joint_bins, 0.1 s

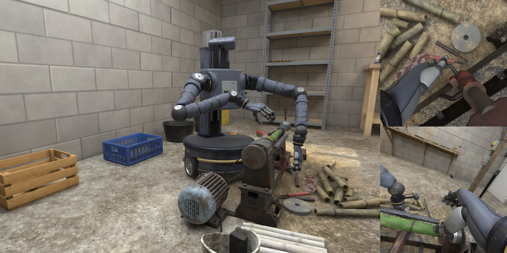R joints 48 42 -59 129 32 -57 61, 477 -11 468, 16 47 -87, 87 35 35, 67, tips 15 6 124, 21 88 126, 4 88 125, -12 89 122, -27 91 108. L joints 75 40 -122 83 93 -40 73, 463 195 173, -51 -48 -72, -66 -31 68, 0, tips 65 -95 80, 23 -81 105, 5 -84 111, -13 -78 106, -31 -69 91. Torso joints 171. Base. Camera 1441 -951 679, -88 44 -19, 44 90 0

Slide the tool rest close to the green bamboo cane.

128 128 128 128 128 128 128 179 128 128 128 128 128 128 128 128 128 128 128 128 128 128 128 128 128 128 128 128 128 128 0 128 128 128 128 128 128 128 128 128 128 128 128 128 128 128 128 128 128 128
